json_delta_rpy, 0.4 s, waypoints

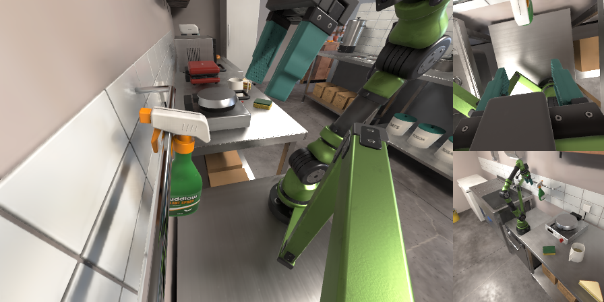R 102 202 316, 27 27 -92, 71 -71 0, 64. Camera 25 427 378, 41 -66 -63, -85 -53 0

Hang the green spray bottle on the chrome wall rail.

{"done": true}
